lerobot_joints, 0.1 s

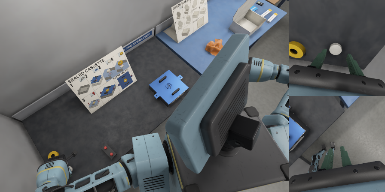R joints 115 56 -122 115 91 -69 -124, 395 -289 160, 0 0 -100, 2 -100 0, 22. L joints 60 112 -107 98 84 -40 -70, 61 709 43, -12 18 -98, -88 -48 2, 60. Torso joints 512. Base. Camera -18 282 1089, 41 -9 -91, -18 -98 2
{"right_j1.pos": 114.9, "right_j2.pos": 55.8, "right_j3.pos": -122.1, "right_j4.pos": 115.1, "right_j5.pos": 90.6, "right_j6.pos": -69.2, "right_j7.pos": -124.4, "right_grip.pos": 20, "left_j1.pos": 59.5, "left_j2.pos": 112.2, "left_j3.pos": -106.7, "left_j4.pos": 97.5, "left_j5.pos": 84.2, "left_j6.pos": -39.8, "left_j7.pos": -70.0, "left_grip.pos": 54, "t1.pos": 512.1, "forward.pos": 0.0, "left.pos": 0.0, "turn_left.pos": 0.0}

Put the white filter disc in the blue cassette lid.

{"right_j1.pos": 114.9, "right_j2.pos": 56.0, "right_j3.pos": -122.1, "right_j4.pos": 115.3, "right_j5.pos": 90.6, "right_j6.pos": -69.2, "right_j7.pos": -124.4, "right_grip.pos": 20, "left_j1.pos": 59.2, "left_j2.pos": 108.3, "left_j3.pos": -108.9, "left_j4.pos": 94.4, "left_j5.pos": 84.0, "left_j6.pos": -37.2, "left_j7.pos": -68.5, "left_grip.pos": 54, "t1.pos": 512.0, "forward.pos": 0.1, "left.pos": 0.1, "turn_left.pos": 0.0}
